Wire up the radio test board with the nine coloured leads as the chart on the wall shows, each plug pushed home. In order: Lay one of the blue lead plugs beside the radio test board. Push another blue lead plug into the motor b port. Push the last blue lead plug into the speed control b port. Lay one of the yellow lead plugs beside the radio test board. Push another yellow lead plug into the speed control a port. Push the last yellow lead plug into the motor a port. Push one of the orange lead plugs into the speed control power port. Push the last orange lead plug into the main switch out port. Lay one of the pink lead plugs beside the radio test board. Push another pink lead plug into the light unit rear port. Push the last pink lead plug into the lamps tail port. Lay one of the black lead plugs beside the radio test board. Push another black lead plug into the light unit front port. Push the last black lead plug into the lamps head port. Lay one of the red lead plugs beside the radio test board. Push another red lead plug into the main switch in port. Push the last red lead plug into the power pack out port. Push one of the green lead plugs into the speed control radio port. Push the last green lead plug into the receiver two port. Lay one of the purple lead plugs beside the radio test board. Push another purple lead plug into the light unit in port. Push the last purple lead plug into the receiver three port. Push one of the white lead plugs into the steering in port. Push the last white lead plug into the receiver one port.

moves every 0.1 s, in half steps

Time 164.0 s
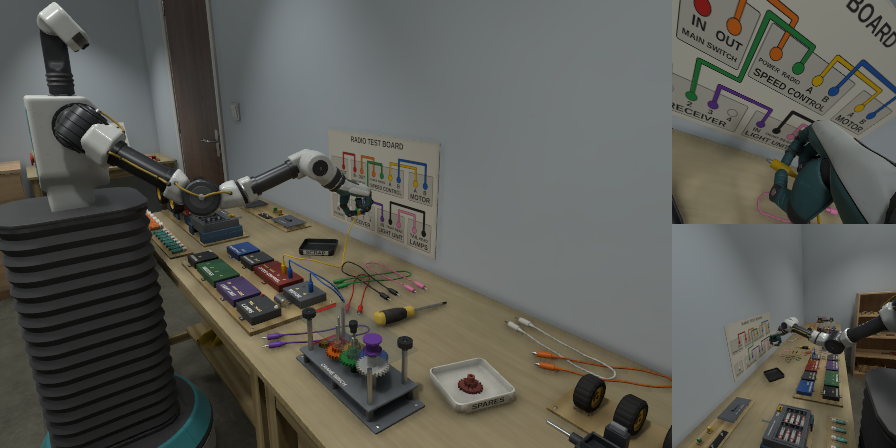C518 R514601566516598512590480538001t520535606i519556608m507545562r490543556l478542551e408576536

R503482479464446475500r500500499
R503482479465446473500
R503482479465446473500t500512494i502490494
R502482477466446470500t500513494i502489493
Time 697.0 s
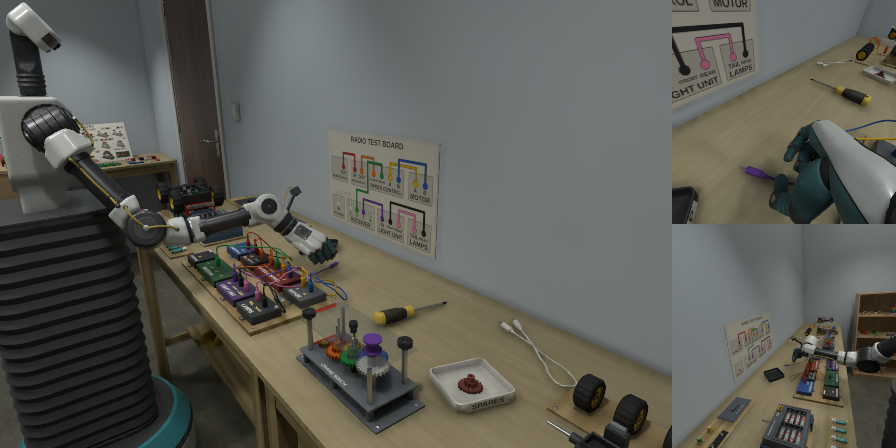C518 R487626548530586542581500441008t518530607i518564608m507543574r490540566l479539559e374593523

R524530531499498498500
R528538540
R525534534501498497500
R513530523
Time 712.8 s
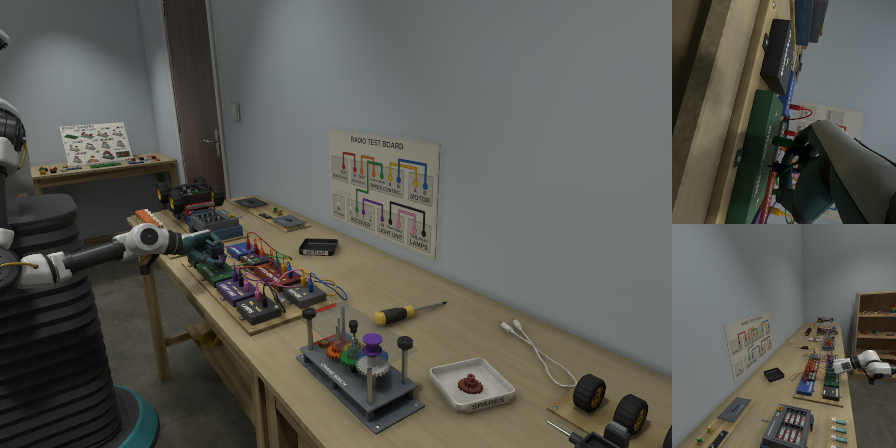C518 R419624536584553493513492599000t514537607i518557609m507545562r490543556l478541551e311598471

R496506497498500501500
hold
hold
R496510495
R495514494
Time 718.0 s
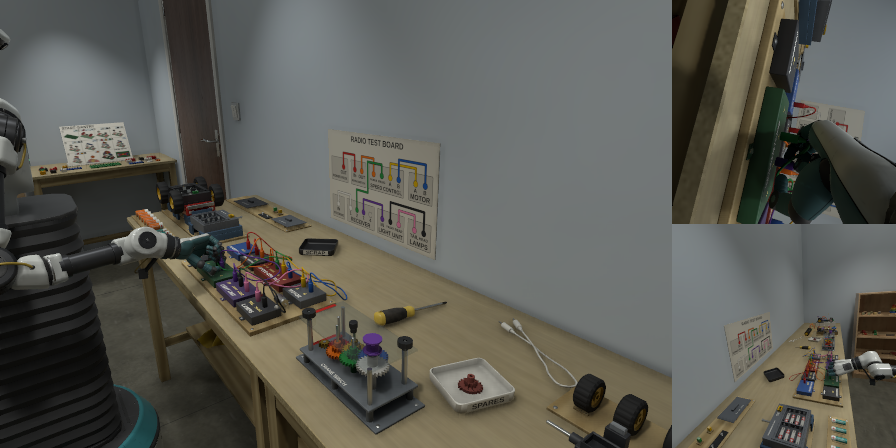C518 R418626534584554492514492599010t518530607i517566608m506543575r490541563l479539558e311597469

R497490499r500500502
R498468501i500497498r500500502
R494450501i500496498m499500501
R485444501m499500499r500499501
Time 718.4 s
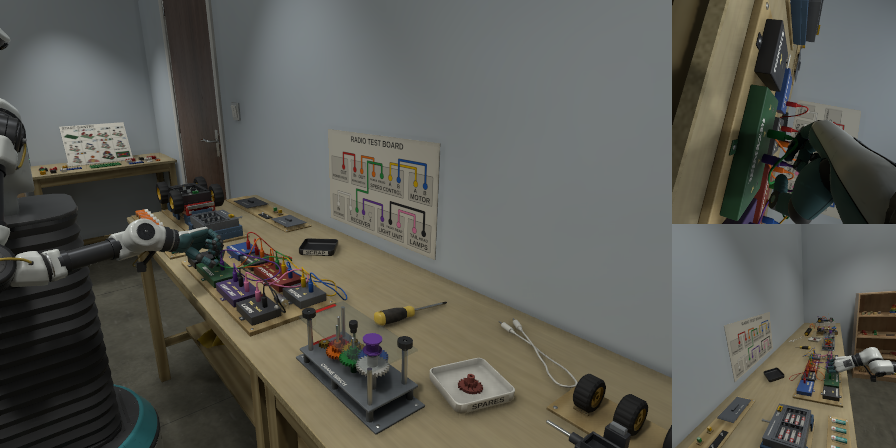C518 R418619533584554492513493599009t518530607i518564607m506544577r490541565l479539560e312594465

R483444506i500499501m500500498r500499501
R492440515499502498500m500500498
R512428525502506499500m500500498
R534414535502506499500
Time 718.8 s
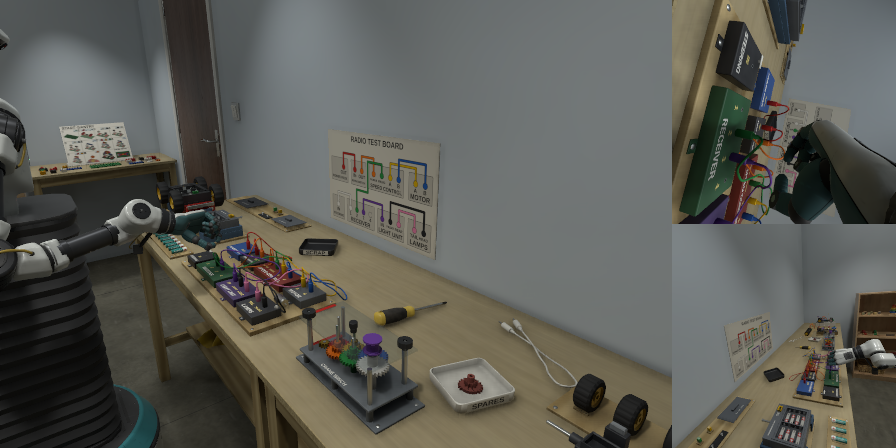C518 R418607536584554491516492598008t518530607i518563608m506544575r490540566l479539560e317590462

R554406539504508505500
R563414530511512515500
R570426513524520526500
R573442494533530537500
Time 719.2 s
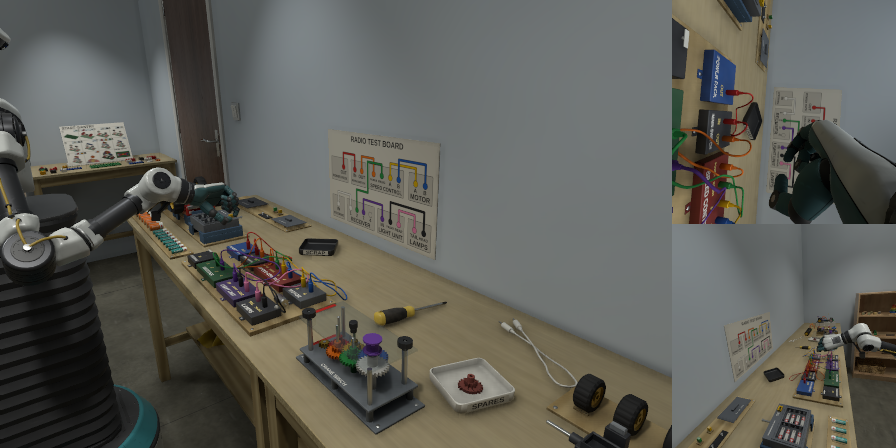C518 R430592540575565489527485595008t518530607i518563608m506544574r490540566l479539560e332590471

R571456482540538543500
R563470474542542542500
R556480469544544541500
R552484466543544539500
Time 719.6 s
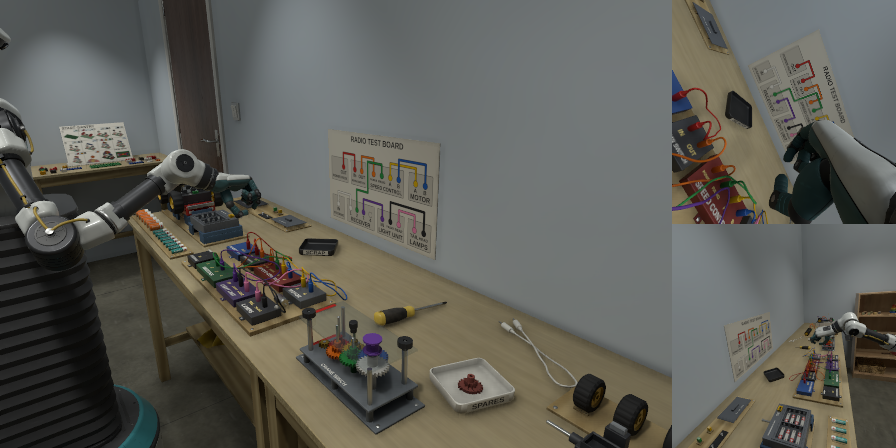C518 R442587535549587494559472576008t518530607i518563608m506544574r490540566l479539560e345584475

R548488466544544537500
R547490464544548537500
R546494462545548534500
R544496463545548534500
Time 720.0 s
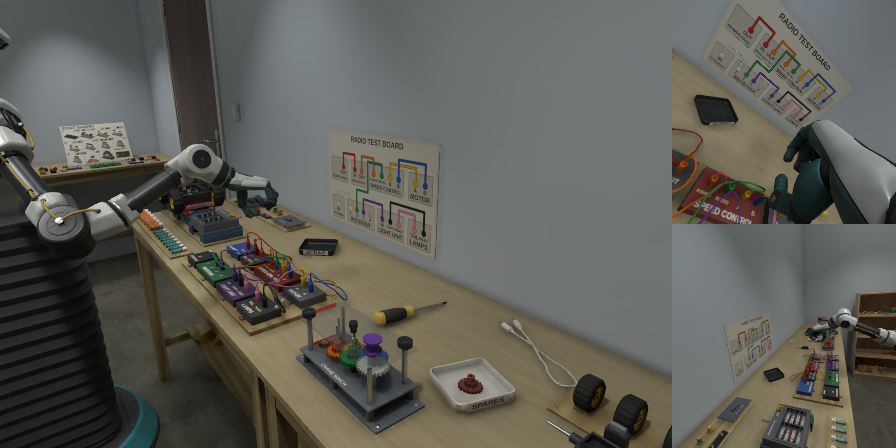C518 R452587528526596510586472543008t518530607i518563608m506544574r490540566l479539560e352578477

R544496461544548532500
R542494462544548532500
R540496463543548530500
R535498468542544528500
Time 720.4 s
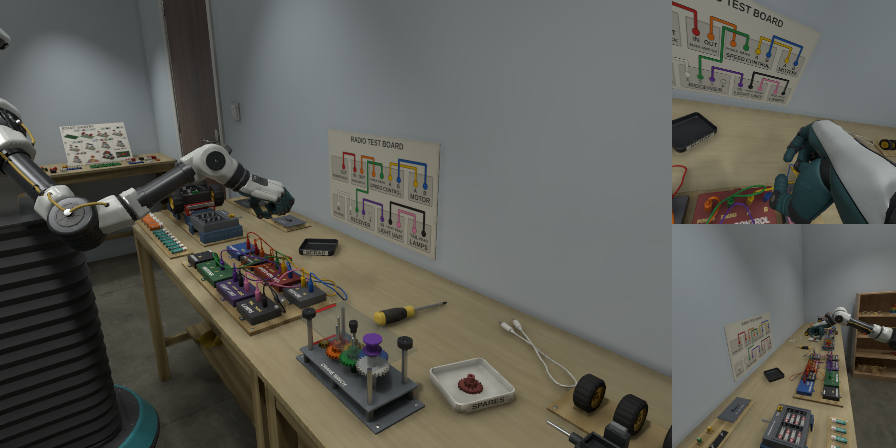C518 R460587521512593534599486505008t518530607i518563608m506544574r490540566l479539560e357574480

R530498470538540524500
R525496474531534518500
R516496483521524512500
hold
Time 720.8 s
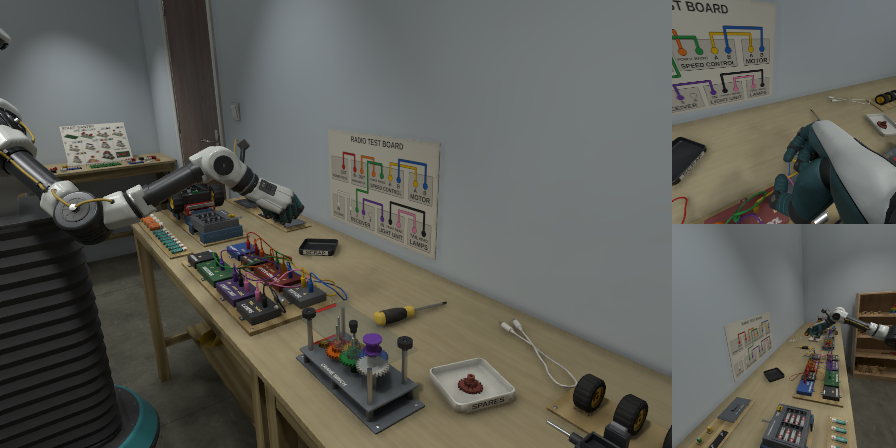C518 R465587518509586550599500483008t518530607i518563608m506544574r490540566l479539560e360572482

R497496499503502501500
hold
hold
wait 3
R496494500
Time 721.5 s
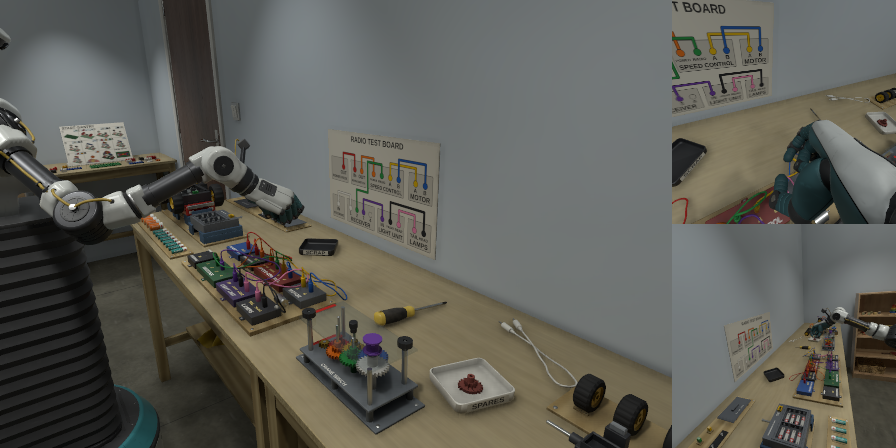C518 R465587518509586550599500483008t518530607i518563608m506544574r490540566l479539560e360572481

hold
hold
hold
hold
B500499500
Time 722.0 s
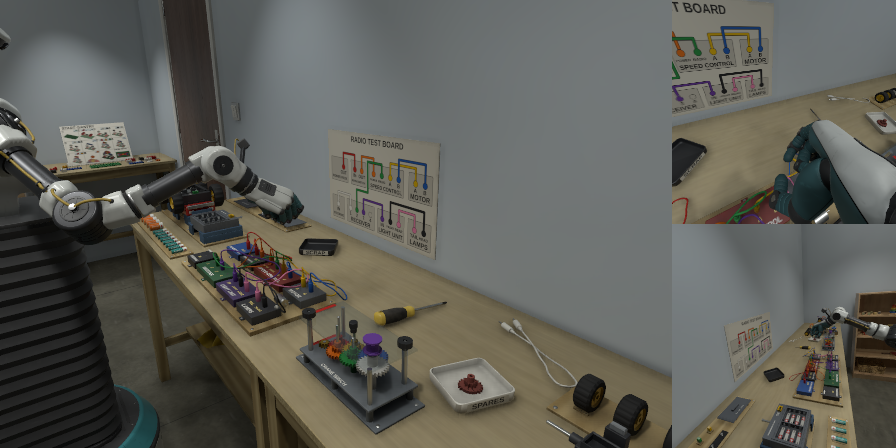C518 R465587517509586550599500483008t518530607i518563608m506544574r490540566l479539560e360571481

B499496501
B498493503
B498490504
B498487505
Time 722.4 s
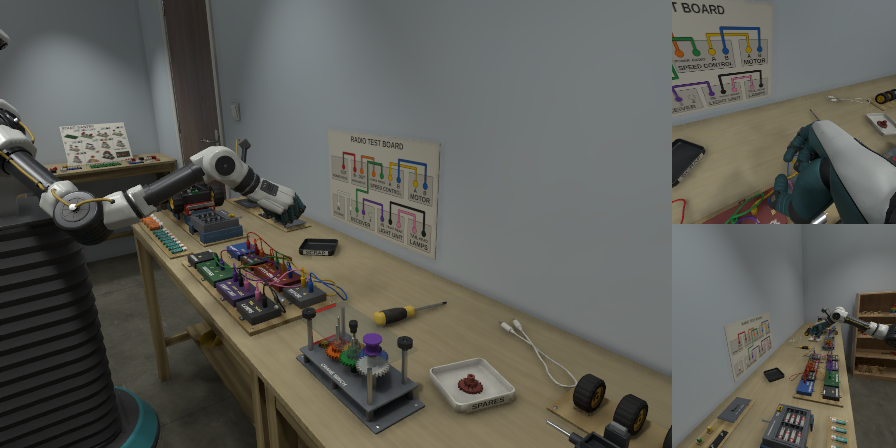C518 R466587516509586550599500484008t518530607i518563608m506544574r490540566l479539560e361571479

B497484506
B496481507
B496478508
R496496500 B496476508
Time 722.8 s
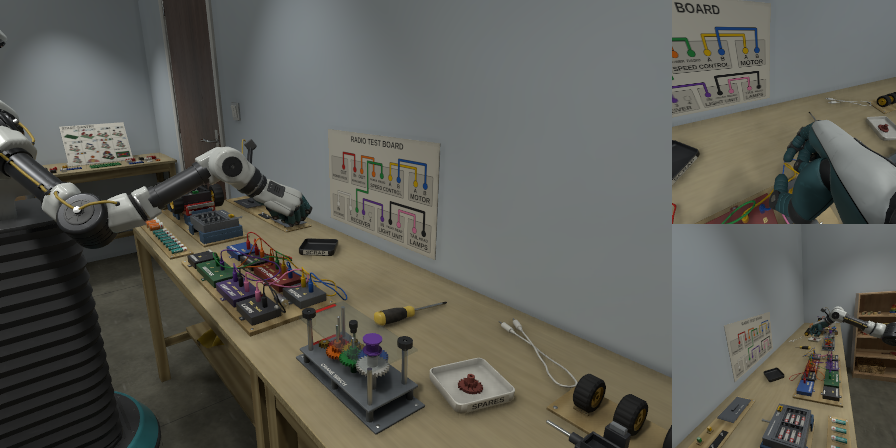C518 R471587513508586550599500486008t518530607i518563608m506544574r490540566l479539560e366571474

B495474509
B494472510
B494469512
B494467512
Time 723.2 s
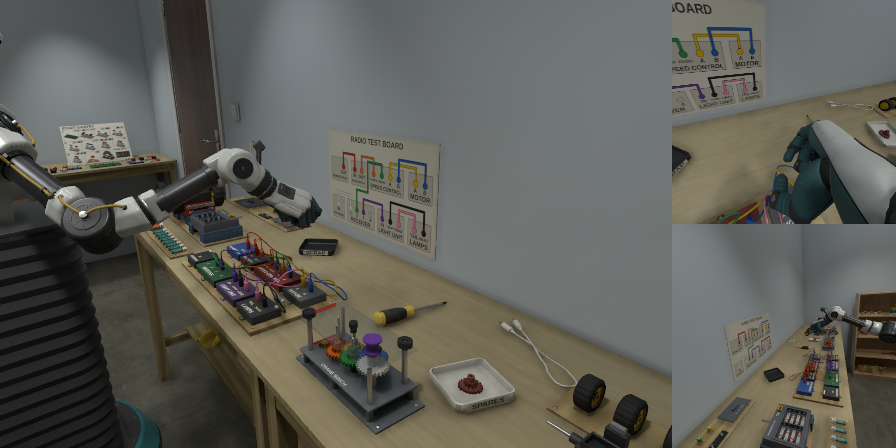C518 R477587508506586551599500489008t518530607i518563608m506544574r490540566l479539560e373571466

B494464513
B493462514
B493460515
B493459515
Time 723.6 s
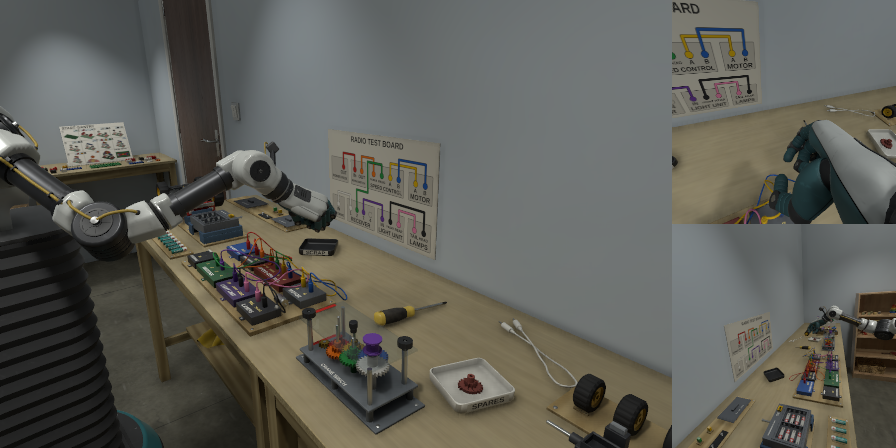C518 R486587501504586551600500493008t518530607i518563608m506544574r490540566l479539560e384571456

B492458515
B492456516
B492455517
B492453517
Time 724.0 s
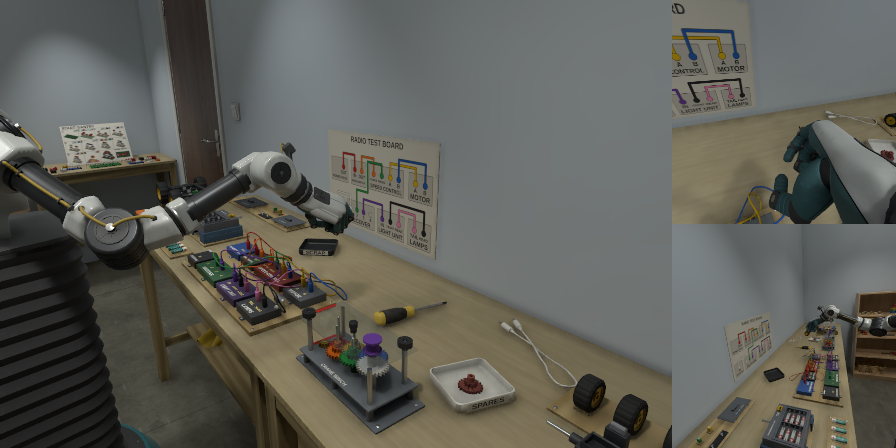C518 R496587495501586551600500498008t518530607i518563608m506544574r490540566l479539560e396571444

B491452517
B491452517
B491450519
B492450518
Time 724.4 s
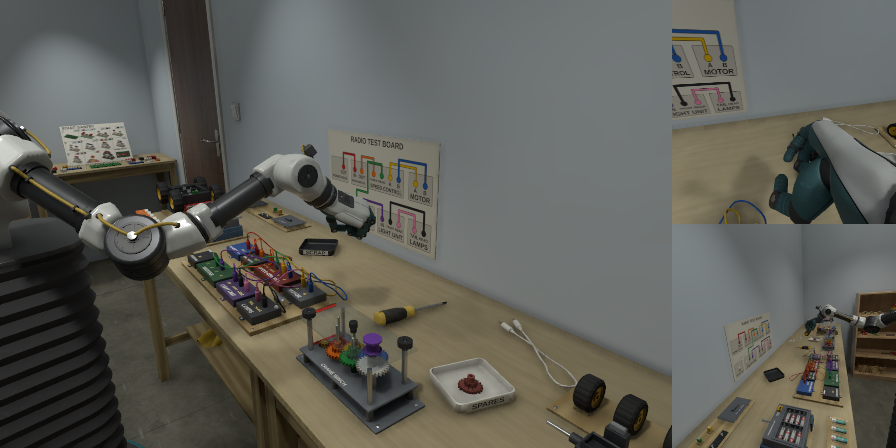C518 R506587489499586551600500503008t518530607i518563608m506544574r490540566l479539560e410571433

B491450518
B491451518
B491450519
B492451518
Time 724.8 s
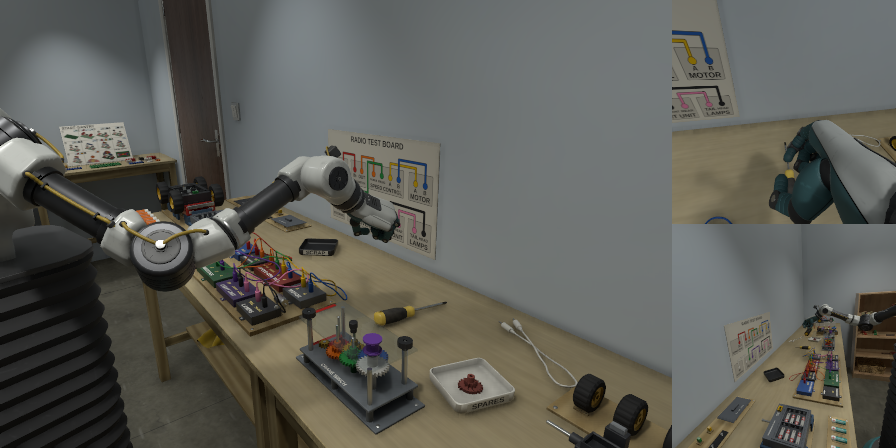C518 R520587482496586551600500509008t518530607i518563608m506544574r490540566l479539560e426571421

B491451518
B491452517
B491452518
B492453517
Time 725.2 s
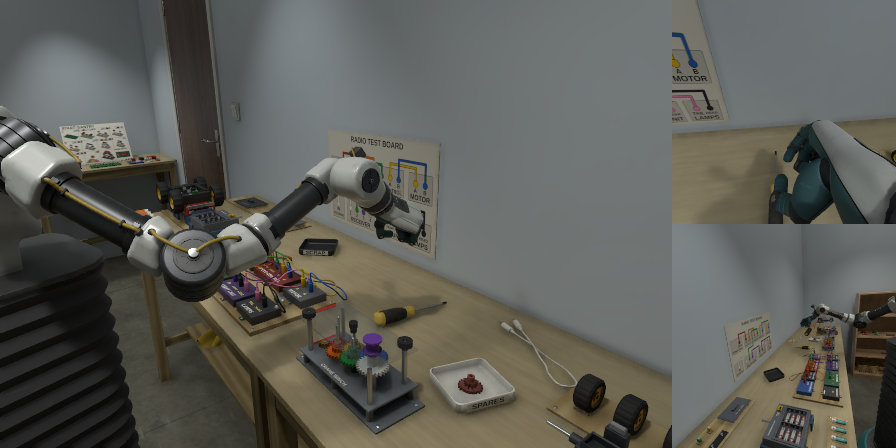C518 R532587476493586551599500514008t518530607i518563608m506544574r490540566l479539560e441571411

B492455516
B492456516
B492457516
B493458515
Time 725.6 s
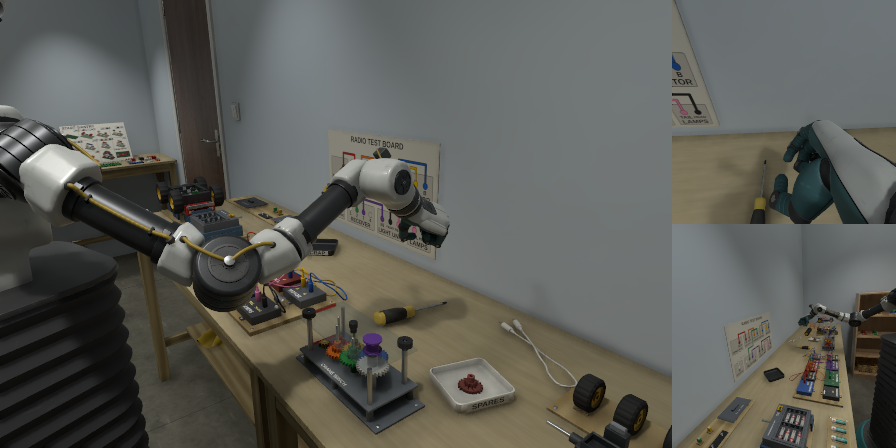C518 R542587472491586550598500518008t518530607i518563608m506544574r490540566l479539560e456572402

B493461514
B493463514
B494465513
B494467512
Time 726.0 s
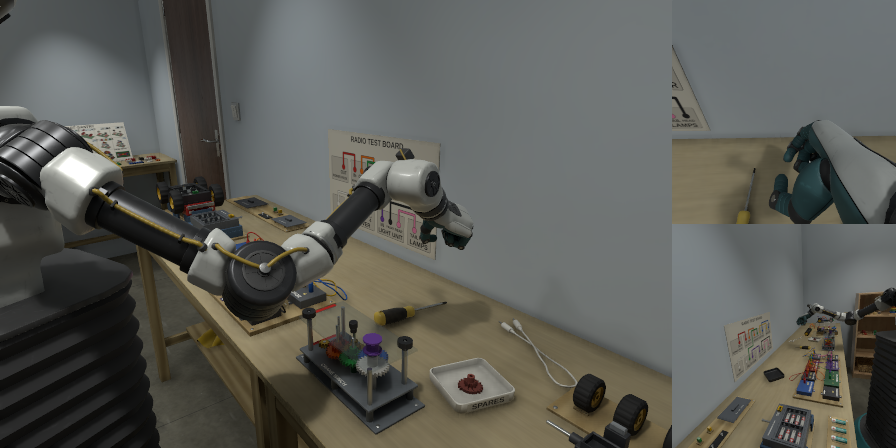C518 R553587468489586550597500522008t518530607i518563608m506544574r490540566l479539560e469572395

B494470511
B495472511
B496475509
B496477508
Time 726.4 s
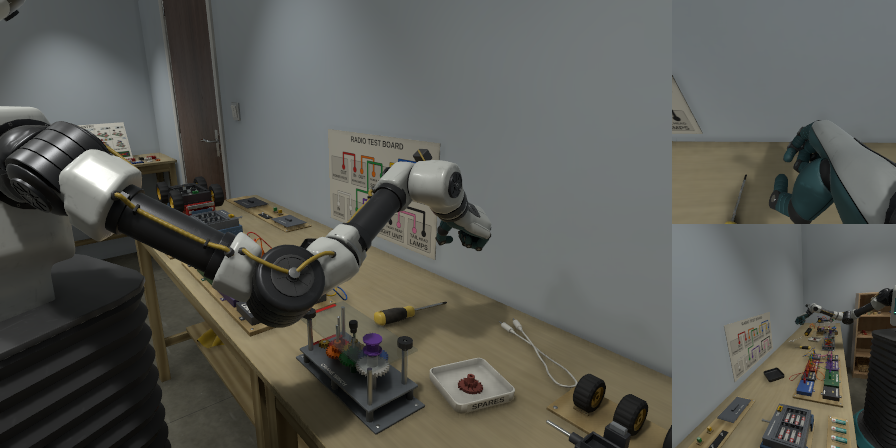C518 R560587466487586549597500525008t518530607i518563608m506544574r490540566l479539560e479572390

B496479507
B496482507
B497485506
B498488505
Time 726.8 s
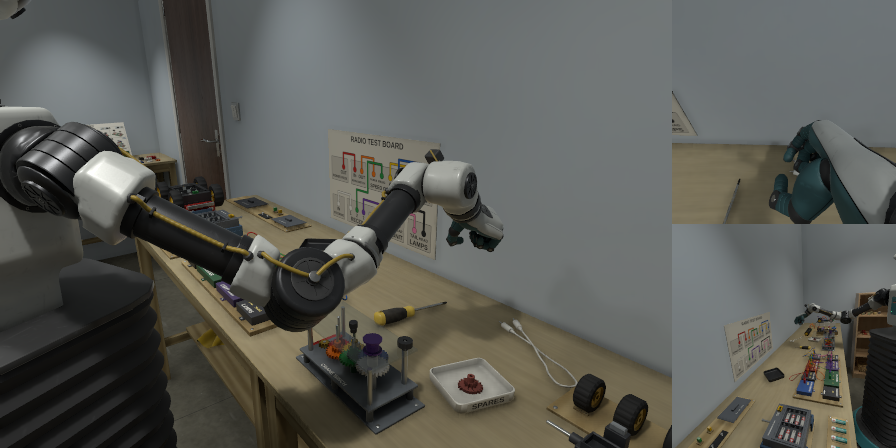C518 R565587465486586549596500527008t518530607i518563608m506544574r490540566l479539560e485572387

B498491503
B499494502
B499497501
B499497501
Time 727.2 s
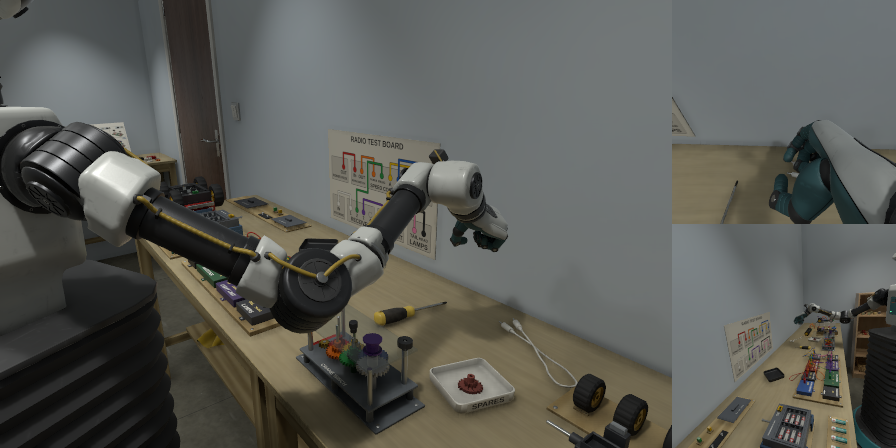C518 R566587465486586549596500528008t518530607i518563608m506544574r490540566l479539560e488572386

B498492503
B497485505
B494477508
B492470510
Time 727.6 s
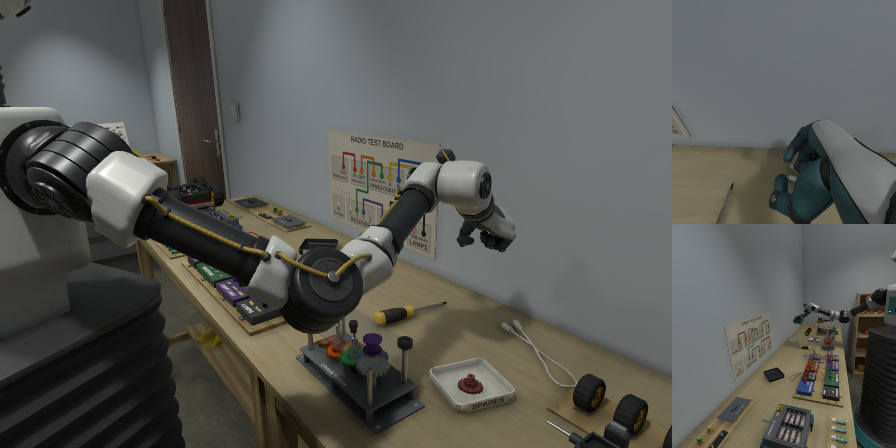C518 R570587463485586549596500529008t518530607i518563608m506544574r490540566l479539560e492571384

B491464513
B491461514
B491460514
B491460513
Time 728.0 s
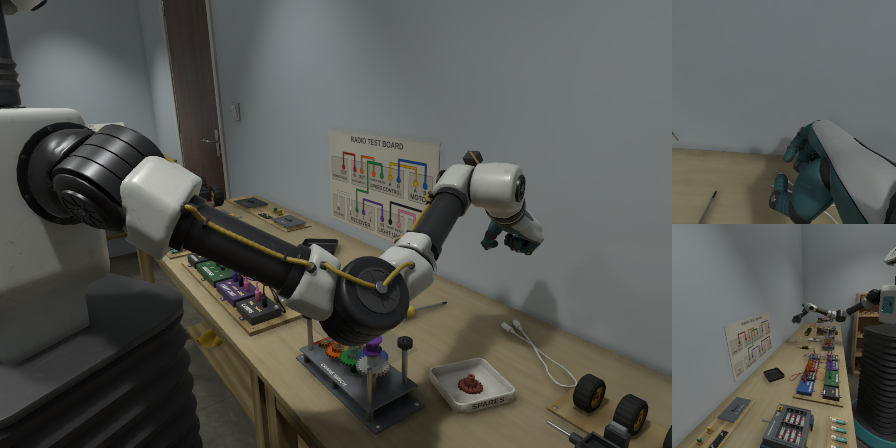C518 R581587459483586548594500533008t518530607i518563608m506544574r490540566l479539560e505571377

B491462513
B491466512
B493472510
B495480507
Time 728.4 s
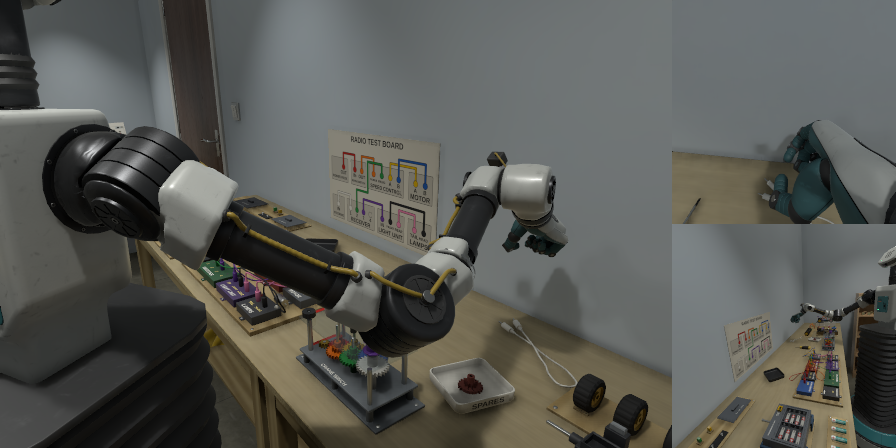C518 R589587456482586548593500536008t518530607i518563608m506544574r490540566l479539560e517572372

B497487505
hold
hold
hold
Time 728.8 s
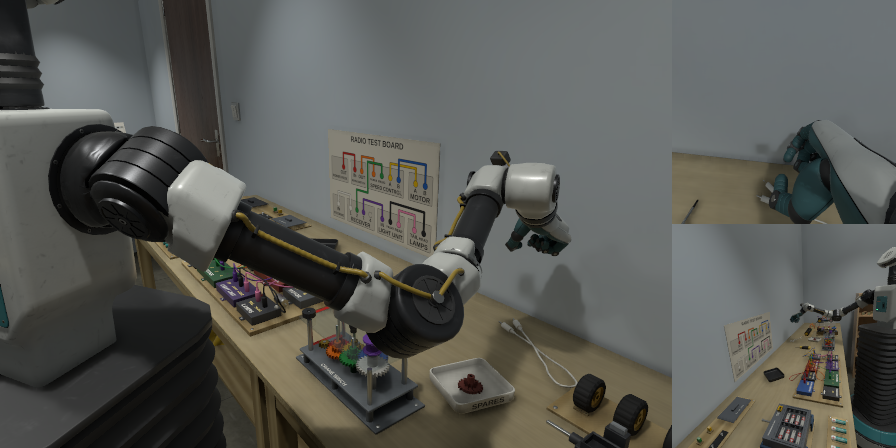C518 R590587457482586547593500537008t518530607i518563608m506544574r490540566l479539560e520572371

hold
hold
hold
hold
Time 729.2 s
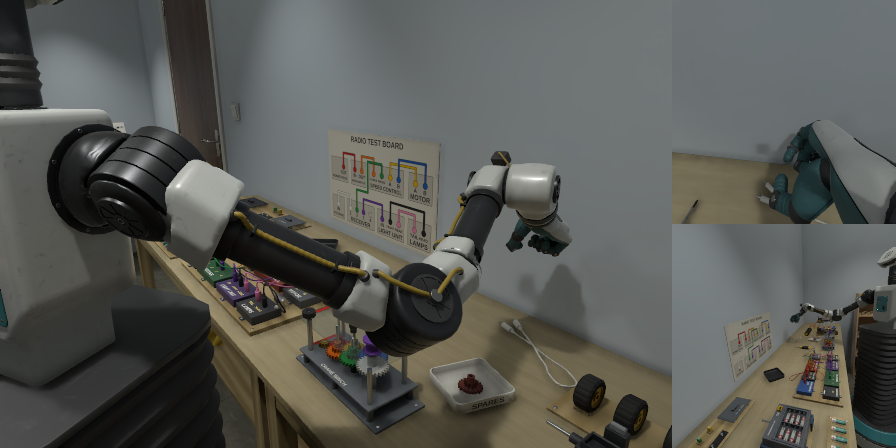C518 R590587456481586548593500537008t518530607i518563608m506544574r490540566l479539560e520571371

hold
hold
hold
hold
R498522496
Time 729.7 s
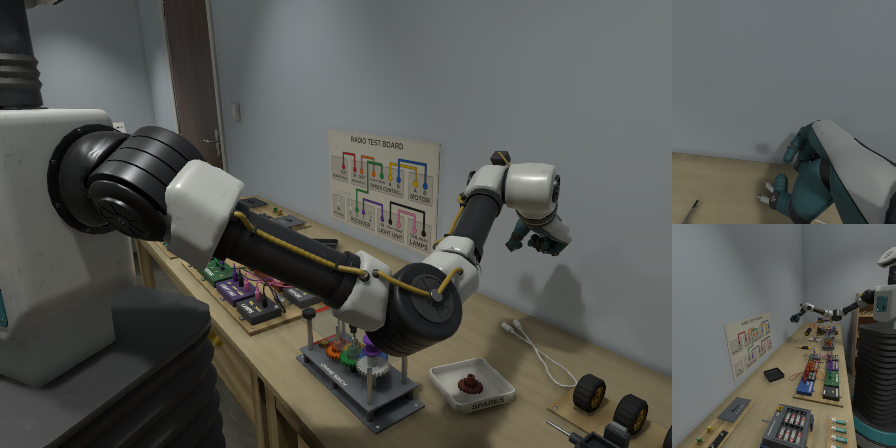C518 R590587457481586548593500537008t518530607i518563608m506544574r490540566l479539560e520571371

R500550496
R501580493503500501500
R502592495503500501500
R501602493
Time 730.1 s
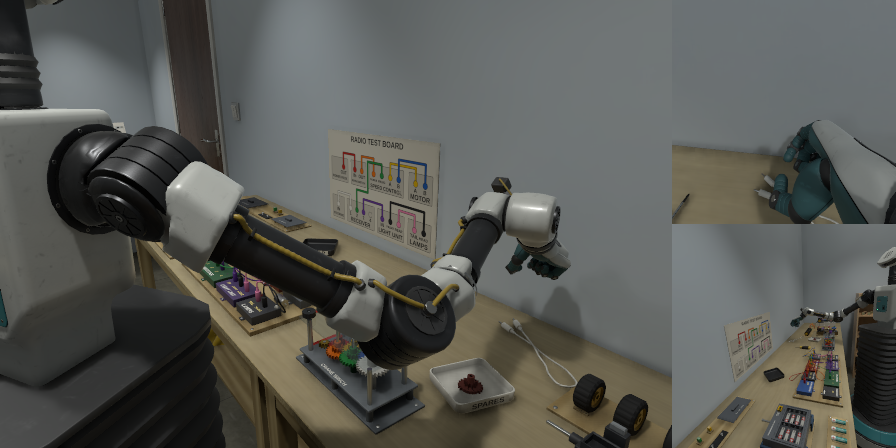C518 R591601456481585548593500537008t518530607i518563608m506544574r490540566l479539560e517576370

R502598495
R501588493
R500574496500502500500
R500558496
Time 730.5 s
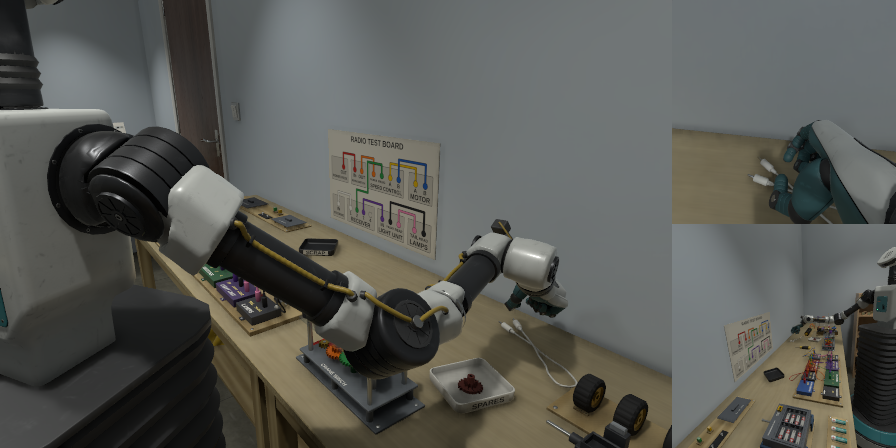C518 R592620455481585548593500537008t518530607i518563608m506544574r490540566l479539560e513581373

R500542496499502498500
R498522496
R496506497
hold
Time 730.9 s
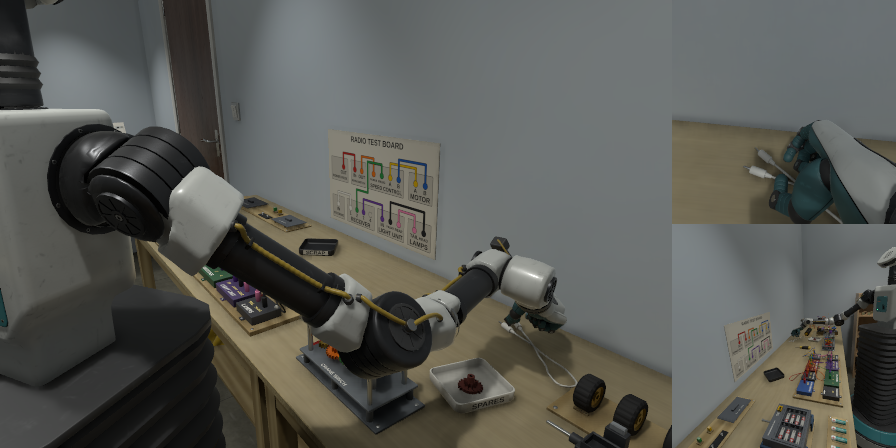C518 R592626454481586548593500536008t518530607i518563608m506544574r490540566l479539560e512582374

hold
hold
R494512512
R492530521500502500500
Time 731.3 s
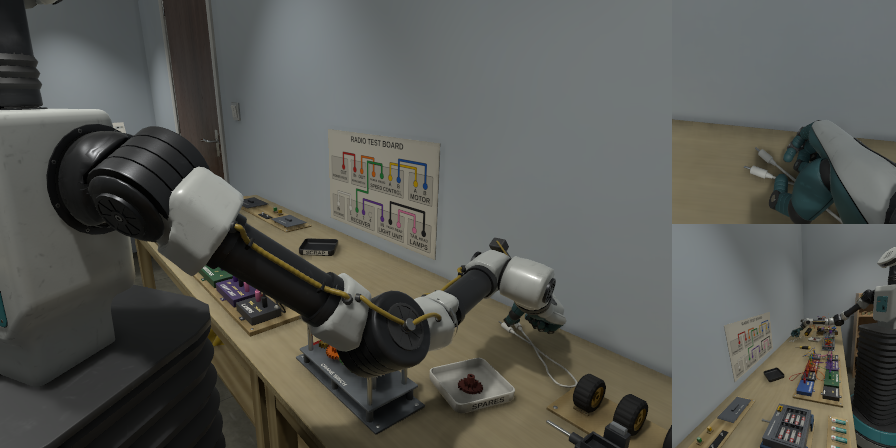C518 R592628456482586548593500536008t518530607i518563608m506544574r490540566l479539560e512583375

R489540528
R492536524
R493528514499502498500
R495522507
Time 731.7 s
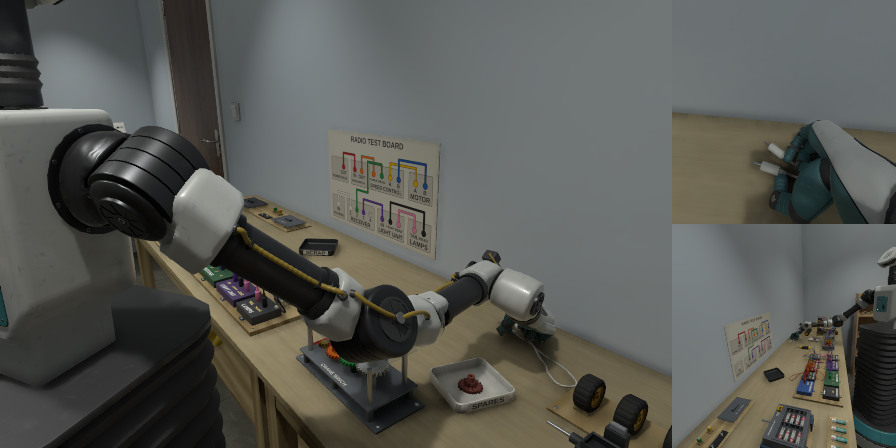C518 R591636460482586548594500535008t518530607i518563608m506544574r490540566l479539560e509584383

R493510512
R488502526500500500500
R482500533
R484498532i500501501
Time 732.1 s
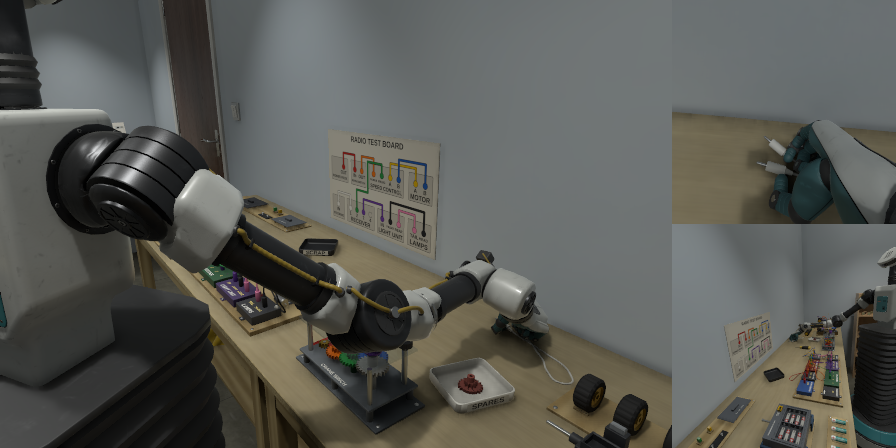C518 R589637465482586548594500535008t518530607i518563607m506544574r490540566l479539560e508583388

R487498519
R494498505i499502501
R499500489
R502498481
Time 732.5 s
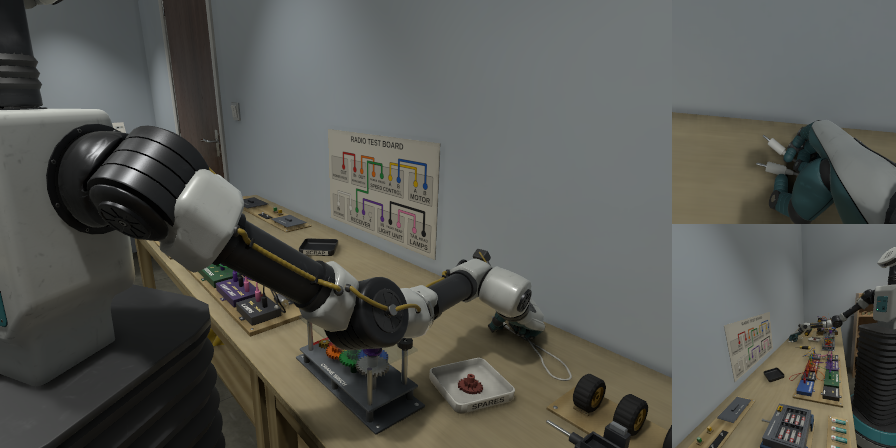C518 R589637466482586548594500535008t518530607i518563607m506544574r490540566l479539560e507583390

R501498484
hold
hold
R498486496i500500501
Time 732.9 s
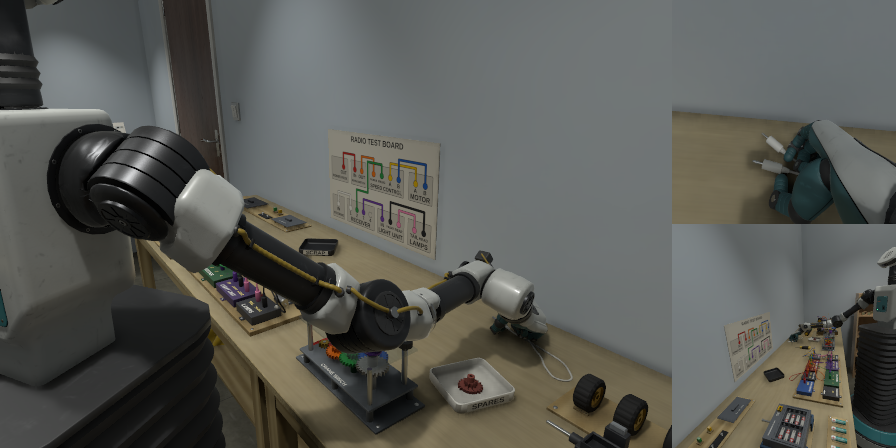C518 R589637465482586548594500535009t518530607i518564608m506544574r490540566l479539560e507584389

R497480499
R494480510
R489490519i500499499
R488500517
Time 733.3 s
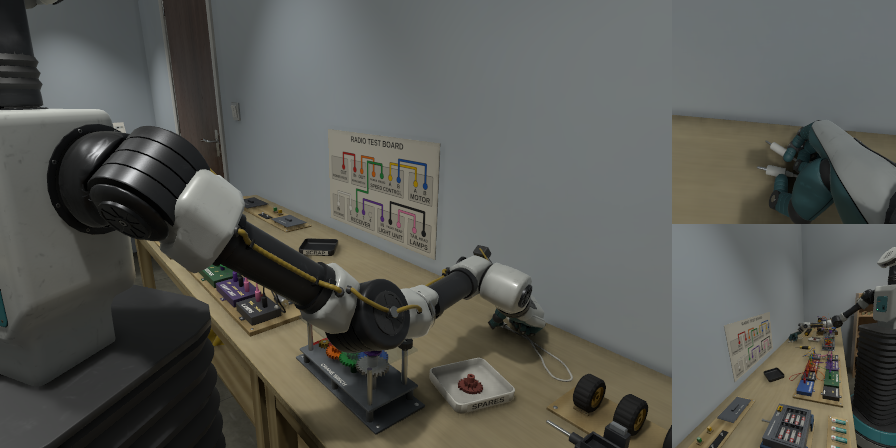C518 R588635467482586548594500535009t518530607i518564608m506544574r490540566l479539560e507584389

R495506507
R498506501
R497504499
R495504498
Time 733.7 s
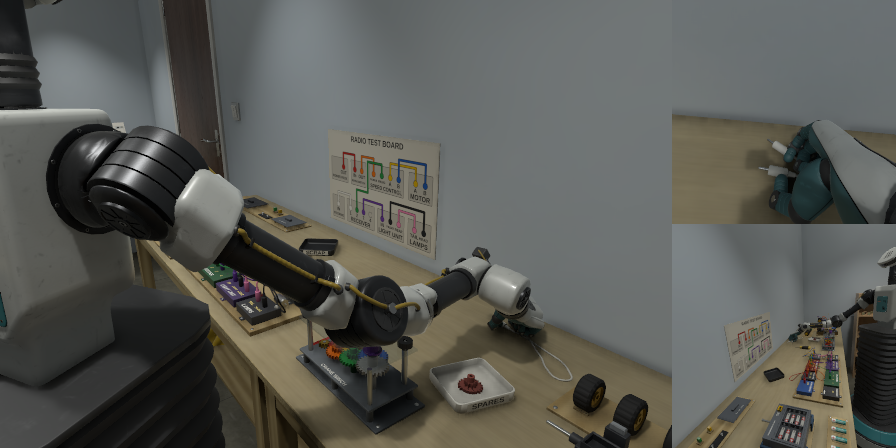C518 R589636467483586548594499534008t518530607i518563607m506544574r490540566l479539560e507583391

Ri500501501
hold
hold
hold
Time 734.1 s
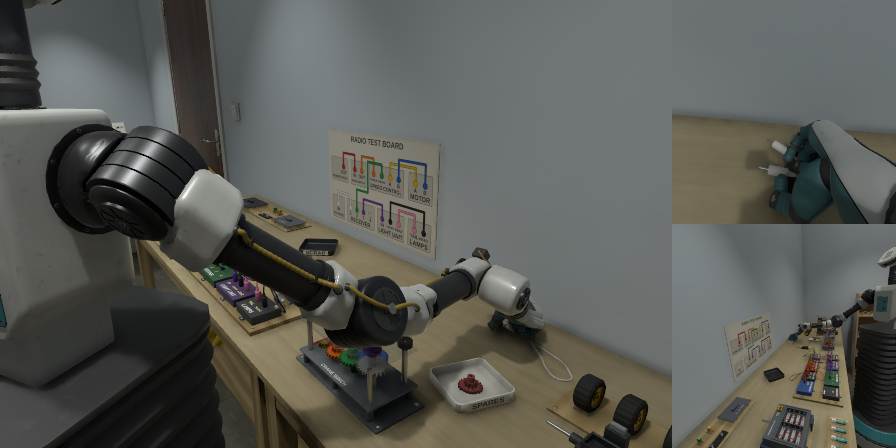C518 R589636467483586548594499534008t518530607i518563607m506544574r490540566l479539560e507583391

R493506499t500505500i500496501
R493510499
Ri500496501
Rt500502500i500497501
